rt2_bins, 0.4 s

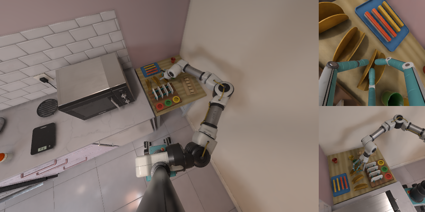R 763 -157 933, 51 20 -84, 51 -85 10, 17, tips 0 -15 199, 13 7 199, -13 8 200. Base. Camera 92 -17 1813, 38 -6 -92, -16 -99 0

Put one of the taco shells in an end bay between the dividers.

0 128 128 126 128 128 128 252 128 134 128 122 125 128 134 124 128 128 128 128
